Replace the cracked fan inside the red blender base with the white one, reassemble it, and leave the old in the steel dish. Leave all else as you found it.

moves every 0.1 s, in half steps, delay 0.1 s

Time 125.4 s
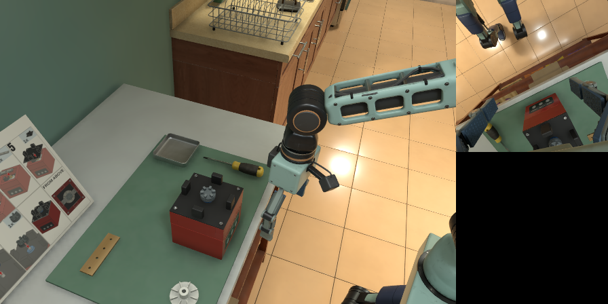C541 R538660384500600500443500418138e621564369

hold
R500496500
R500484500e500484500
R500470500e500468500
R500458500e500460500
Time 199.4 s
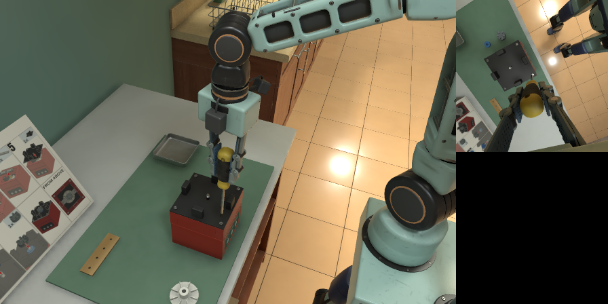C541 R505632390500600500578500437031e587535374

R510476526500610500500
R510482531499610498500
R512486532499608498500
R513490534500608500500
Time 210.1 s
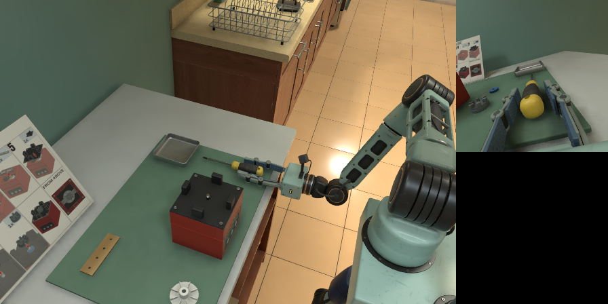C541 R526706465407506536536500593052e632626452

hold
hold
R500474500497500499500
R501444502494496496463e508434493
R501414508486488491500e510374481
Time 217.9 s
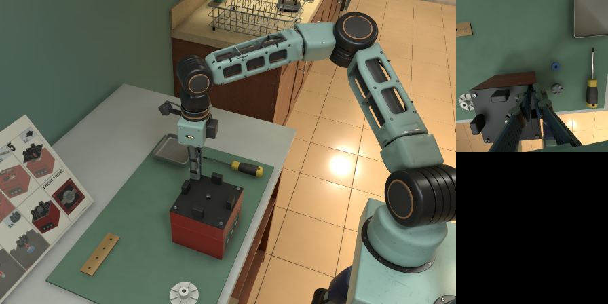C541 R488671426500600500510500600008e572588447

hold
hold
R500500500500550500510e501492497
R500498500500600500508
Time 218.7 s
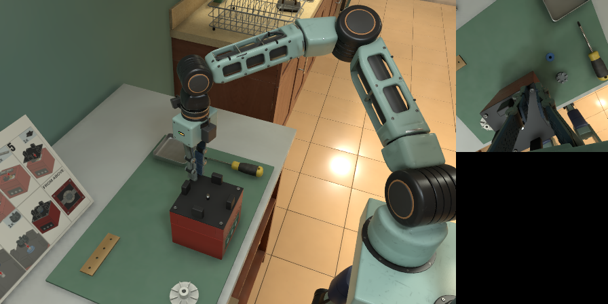C541 R488671426500600500569500573016e571582444

R500498500500618500500
R500500500500616500500
R500500500500616500500e494466474
R499500498500618500500
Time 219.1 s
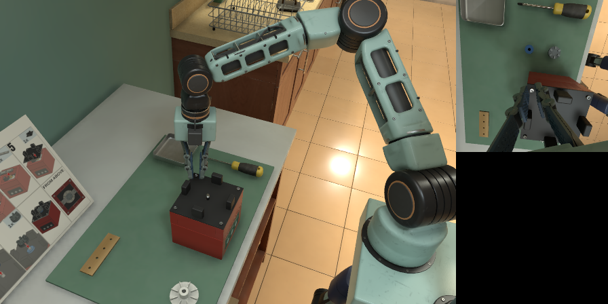C541 R488671426500600500600500492016e570574438

R500500500500616500500
R500498500500618500500e491468467
R500498500500618500500
R500500500498616501500
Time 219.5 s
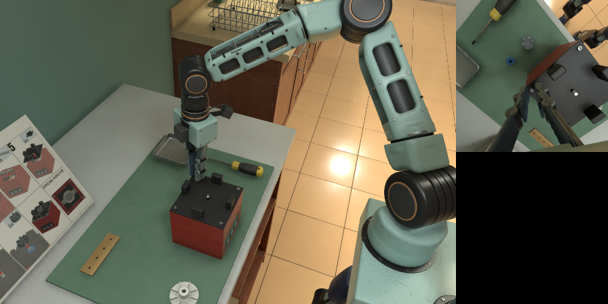C541 R488671426500600500556500417016e568566431

R500500500500616500500e490472468
R500500500500618500500
R500500500500616500500
R500500500500616500500e488480464
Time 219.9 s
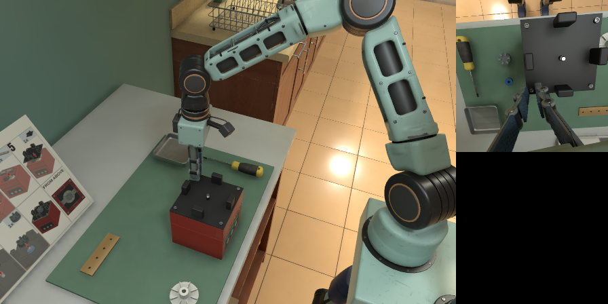C541 R488671426500600500471500404016e566560423

R500500500500616500500
R500500500500618500500
R500498500500616500500e488484468
R500500500500616500500
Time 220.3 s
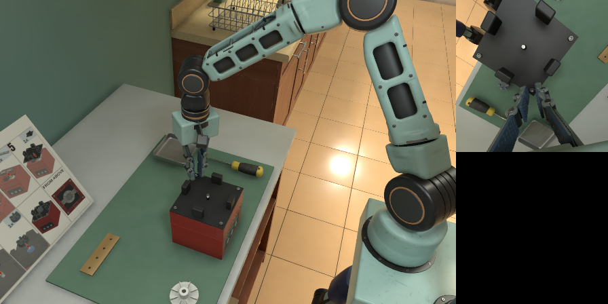C541 R488671426500600500412500452016e562556415

R500502500500618500500
R499500498500616500500
R500500500500616500500e490492474
R501502502500616500500
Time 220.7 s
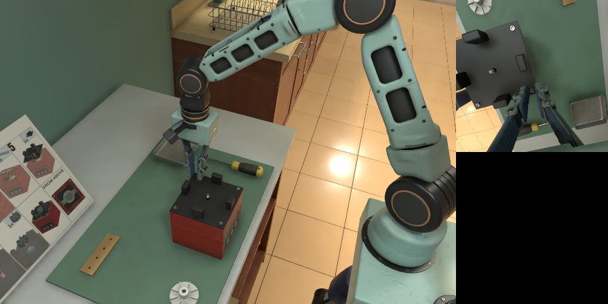C541 R488671426500600500412500548016e559553408

R501502502500618500500
R499500498500602500484
R499500498500518500500
R502500499500430500500e511504522
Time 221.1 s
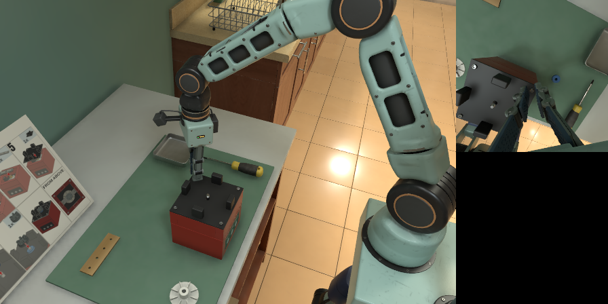C541 R488671426500600500470500595016e556552402

R503500501500390500500
R503500501500382500500
R503500501500382500500e516510535
R501500502500382500500
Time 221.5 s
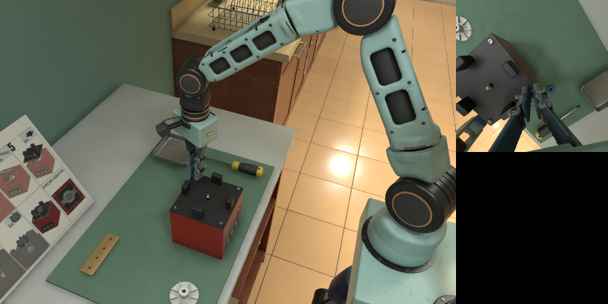C541 R488671426500600500421500561008e559553407

R501500502500382500500
R501500502500382500500e516514535
R500500500500384500500
R500500500500384500500e515518537
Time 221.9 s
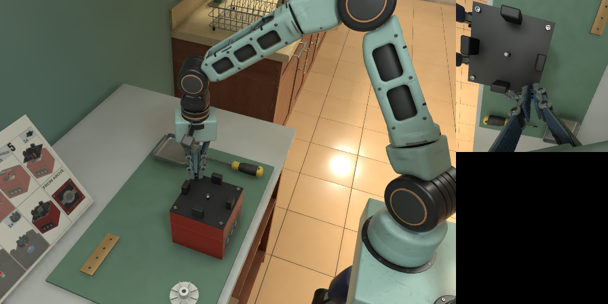C541 R488671426500600500401500488007e562555414

R500500500500384500500
R500500500500384500500
R500500500500384500500e515524539
R500500500500384500500
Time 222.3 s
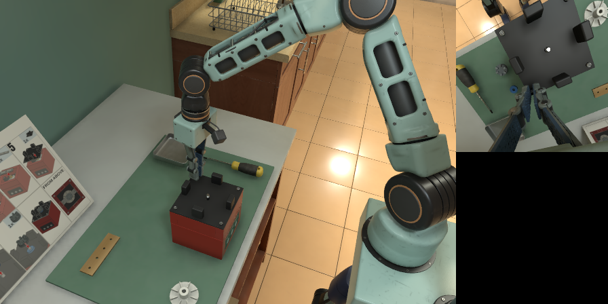C541 R488671426500600500457500410007e565559421

R500500500498384501500
R500500500498382501500e513532540
R500500500500384500500
R500500500500384500500e510536537
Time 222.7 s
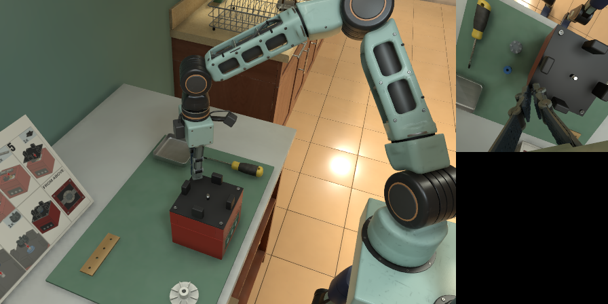C541 R488671426500600500543500410007e568565430

R500500500500382500500
R500500500500384500500
R499500498500384500500e508538531
R502500499500384500500
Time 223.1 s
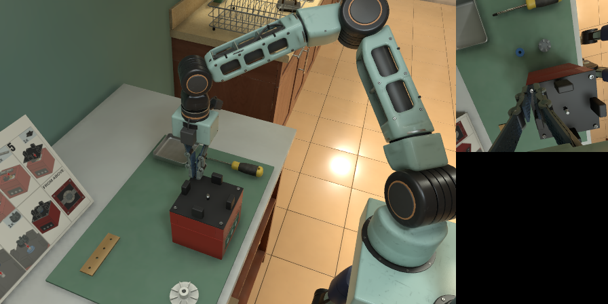C541 R488671426500600500597500476007e570572437

R502500499498384501500e507540529
R502500499498382501500
R502500499500382500500e505538524
R502500499500384500500
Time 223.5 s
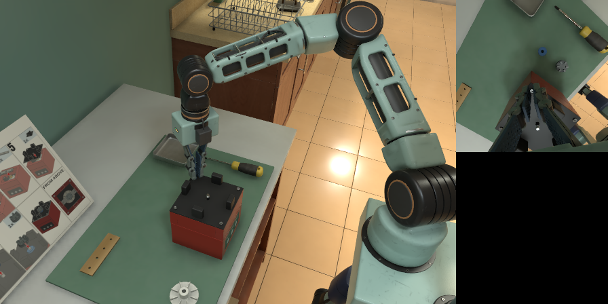C541 R488671426500600500580500561007e571581443

R502500499500382500500e502538521
R502500499500390500500
R502500499500432500500
R502500499500476500500
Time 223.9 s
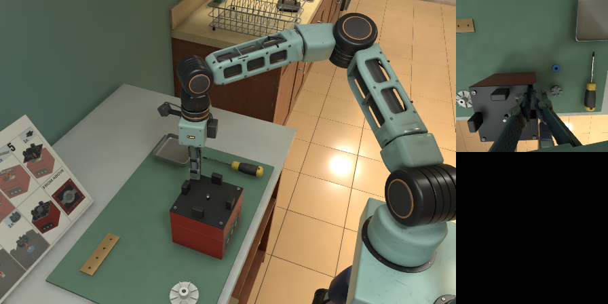C541 R488671426500600500505500600007e572589447

hold
hold
R502500499499550498510e500490494
R502500499497600499508
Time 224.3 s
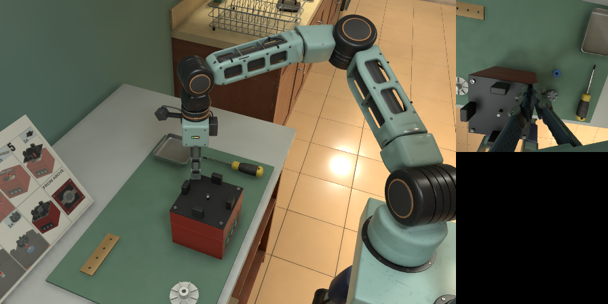C541 R488671426499600500494500600007e572589448

R502500499500618500500e500466483
R500498500500618500500
R500500500500618500500
R498500501500618500500e495464476
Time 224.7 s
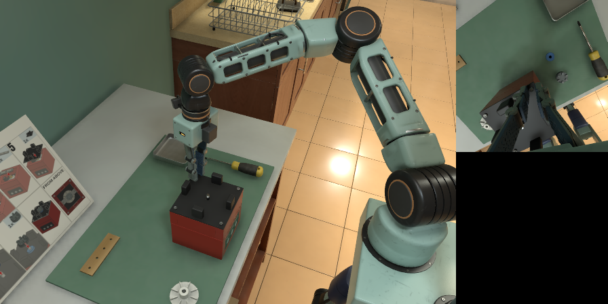C541 R488671426500600500569500573016e572583444

R499498498500616500500
R500500500498618501500
R500500500500616500500e494468474
R500500500500618500500
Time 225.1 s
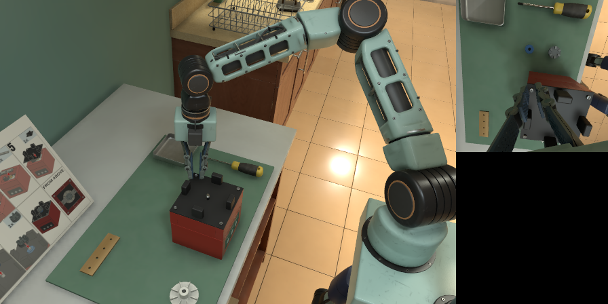C541 R488671426500600500600500492016e571574438

R500500500500616500500
R500498500500618500500e490468468
R500498500498616501500
R500500500498616501500
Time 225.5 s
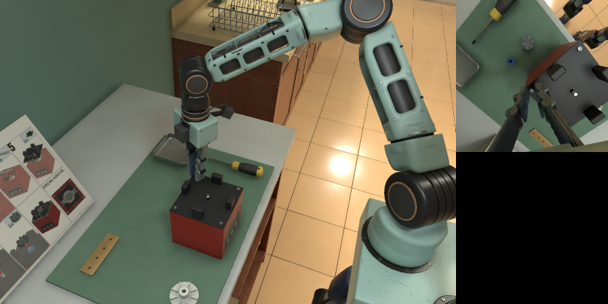C541 R488671426500600501557501418016e569567431

R500500500499616498500
R499500498499618498500e486476465
R500500500500618500500
R501500502500616500500
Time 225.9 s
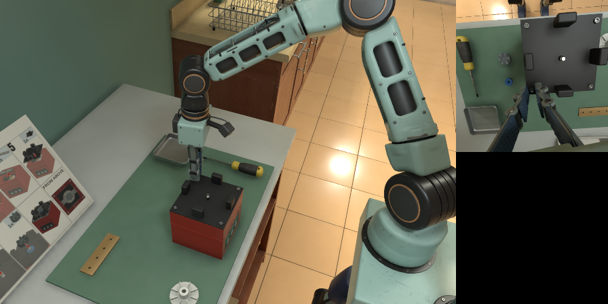C541 R488671426500600500471500404016e566561423

R500500500500618500500e487480466
R500500500500618500500
R500500500500616500500
R500500500500614500500e488486468
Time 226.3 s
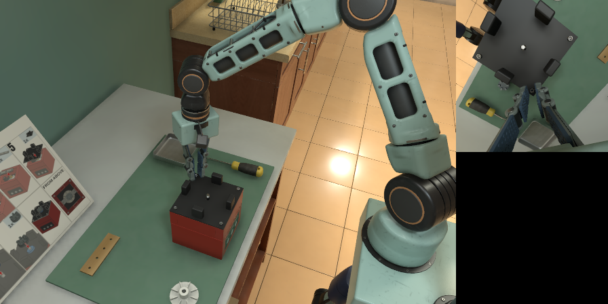C541 R488671426500600500407500463016e563556416

R500500500500616500500
R500500500500618500500
R499500498500618500500e487492473
R500500500500618500500
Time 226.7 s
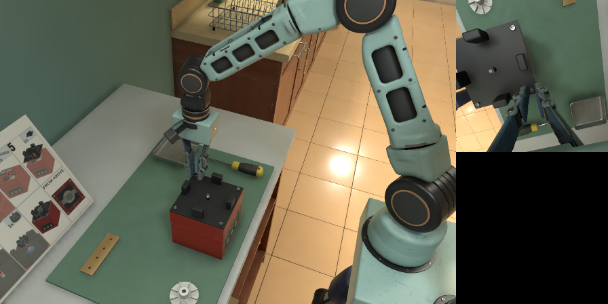C541 R488671426500600500412500548016e560553408

R501500502500616500500
R500500500500600500484
R500500500500516500500
R500500500500430500500e509504522
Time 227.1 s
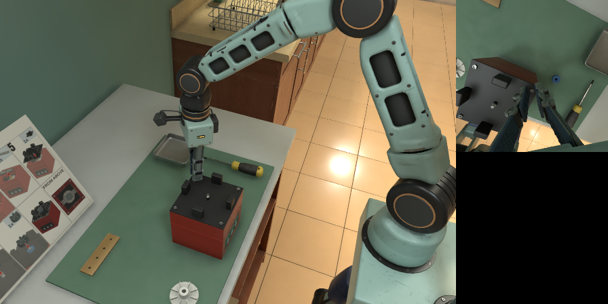C541 R488671426500600500477500597013e557552402

R502500499500392500500
R502500499500382500500
R500500500500382500500e515512533
R500500500500382500500
